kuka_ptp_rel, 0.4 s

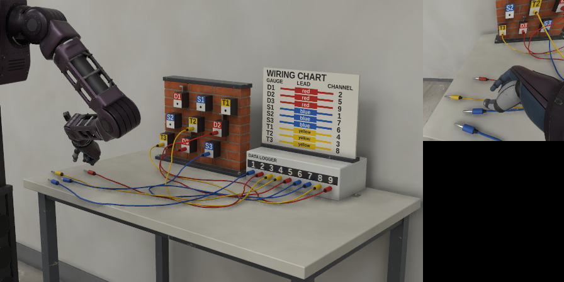R joints -5 48 -52 124 -17 -48 126, 329 -83 81, 22 68 -70, 86 -47 -19, 11, tips 13 23 104, 13 56 105, 6 36 62, -8 34 55, -17 33 50. Torso joints 816. Base. Camera -1294 -1158 561, 91 35 -22, 36 -93 0

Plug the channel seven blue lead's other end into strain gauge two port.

PTP_REL {A1 5.07, A2 -0.18, A3 -7.85, A4 -3.70, A5 -4.95, A6 2.78, A7 -11.62}
GRIP(10.8)
SET_torso({t1 -0.9})
